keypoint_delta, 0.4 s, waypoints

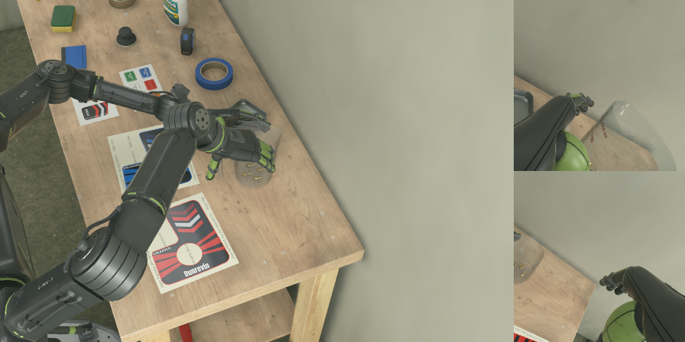R -2 1060 816, 0 100 0, 92 0 38, 96, tips 15 -12 123, 21 106 124, 4 106 125, -13 107 122, -28 104 102. L 20 1303 1090, 64 22 -74, -76 0 -65, 96, tips 15 29 113, 21 -121 116, 4 -121 117, -13 -122 112, -28 -117 92. Camera 1399, 3 80 61, 100 -4 0

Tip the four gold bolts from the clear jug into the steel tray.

R499500500501500500501499501 L519511464501500500500501500t500498502i500501499m500500500r500500500l500500500
